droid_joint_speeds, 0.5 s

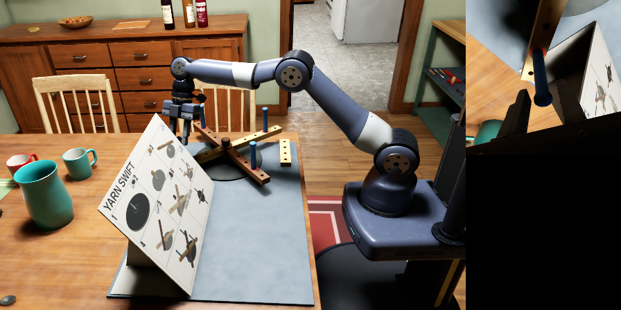R joints 20 59 30 22 90 -85, 675 -133 156, 17 35 -92, -91 42 -1, 35. Torso joints 346. Base. Camera 470 852 721, 3 -84 -54, -100 0 -6

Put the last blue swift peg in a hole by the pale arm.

[0.05, -0.13, -0.08, 0.01, 0.22, 0.04, 0.45, 0.000, 0.000, 0.000, 0.000]
